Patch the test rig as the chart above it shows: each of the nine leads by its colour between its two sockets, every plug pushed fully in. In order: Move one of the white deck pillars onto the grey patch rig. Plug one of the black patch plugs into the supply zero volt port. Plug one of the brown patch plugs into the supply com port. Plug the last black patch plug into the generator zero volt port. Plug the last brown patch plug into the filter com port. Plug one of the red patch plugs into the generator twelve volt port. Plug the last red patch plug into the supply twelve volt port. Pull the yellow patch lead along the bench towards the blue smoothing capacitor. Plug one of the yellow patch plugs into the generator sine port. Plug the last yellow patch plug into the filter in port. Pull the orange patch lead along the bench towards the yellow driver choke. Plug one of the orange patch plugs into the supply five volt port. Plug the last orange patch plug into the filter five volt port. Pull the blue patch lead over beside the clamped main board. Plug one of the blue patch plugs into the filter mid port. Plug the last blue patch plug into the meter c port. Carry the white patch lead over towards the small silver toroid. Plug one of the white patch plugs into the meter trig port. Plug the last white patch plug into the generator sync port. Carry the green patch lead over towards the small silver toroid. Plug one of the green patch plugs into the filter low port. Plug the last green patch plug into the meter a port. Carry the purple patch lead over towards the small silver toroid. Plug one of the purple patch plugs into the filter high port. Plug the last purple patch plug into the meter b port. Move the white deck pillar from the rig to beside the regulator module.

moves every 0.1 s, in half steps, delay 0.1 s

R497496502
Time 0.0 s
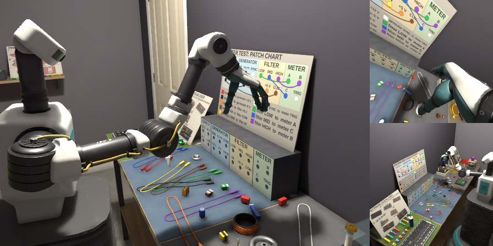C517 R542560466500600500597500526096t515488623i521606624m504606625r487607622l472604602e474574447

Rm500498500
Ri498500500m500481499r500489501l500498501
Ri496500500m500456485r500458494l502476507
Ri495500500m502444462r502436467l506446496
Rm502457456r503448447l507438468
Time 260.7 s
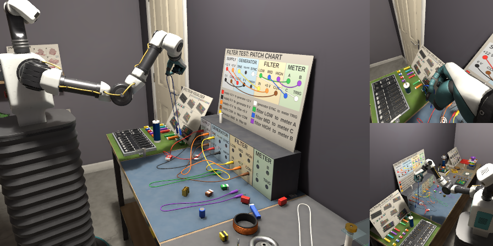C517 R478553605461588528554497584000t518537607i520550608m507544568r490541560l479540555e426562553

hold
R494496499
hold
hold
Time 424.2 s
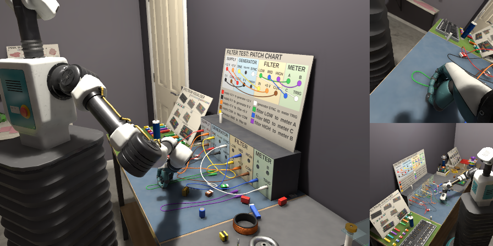C517 R466659518476597491464500593000t518535606i520548607m506544566r490541559l478541554e462580433

R498502501
hold
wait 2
R498490501498500501500
R498480501495498504500
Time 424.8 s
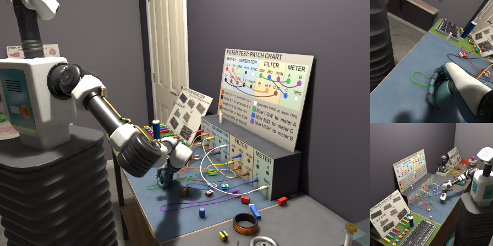C517 R466659518476597491464500593000t518535606i520548607m506544566r490542559l478541554e462580433

R497466502494496505500
R495454506490494507500i500497498m500500501r500500501
R492442506487492510500
R486430508484490512500l501500501
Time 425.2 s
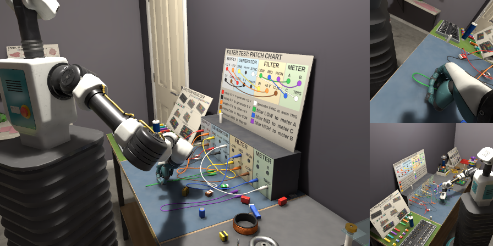C517 R466654518474596487462503593000t518535606i520548607m506544566r490542559l478541554e467575434

R473422510484488515500t500502499r500500501
R459416515483488517500m500499501
R448416521486488518500
R442420523487488517500
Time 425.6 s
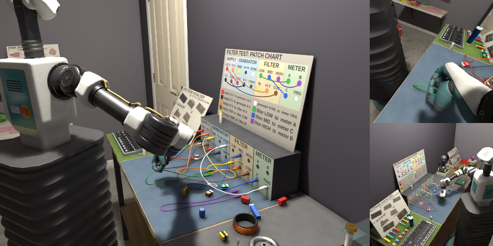C517 R461639519466591474455508589000t518535606i520548607m506544567r490541560l479541555e475566438

R442420526492488513500
R444422529496490511500
R448418534497494510500
R453418534498498511500
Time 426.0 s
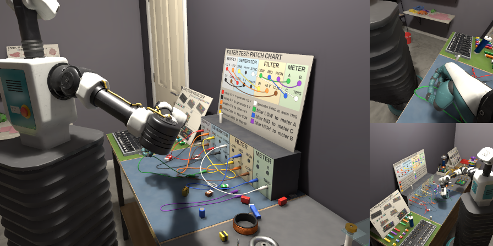C517 R450623524461586466447509584000t518535606i520548607m506543568r490541560l479541555e476569442

R459416538501500512500
R464414539502502513500
R470412537501502514500
R477408537501502514500
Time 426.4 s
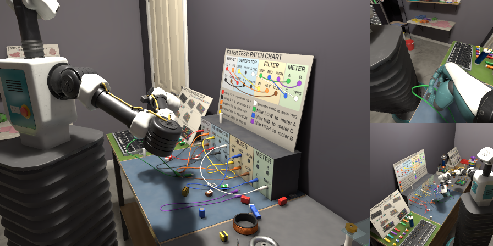C517 R442607530455583466446505584000t518535606i520548607m506543568r490541560l479541555e478573448

R489406533502502509500
R499404528
R507402522502504496500
R513402520502506493500
